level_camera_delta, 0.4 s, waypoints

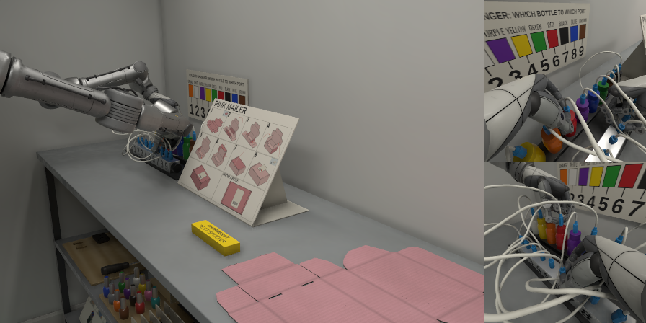R -310 456 1723, -46 84 29, 54 0 84, 0, tips 18 40 123, 19 61 123, 7 48 67, -11 46 60. L -285 394 1849, 8 87 -49, -99 0 -17, 0, tips 18 -39 122, 20 -61 123, 7 -48 69, -11 -47 61. Base. Camera 1361, 0 28 96, 100 1 0

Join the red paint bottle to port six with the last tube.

R500499501500500500500t504532482i507471479m500500500r500500501 L501509499500500500500t504468483i505528480m500500499r500500500 B500500500
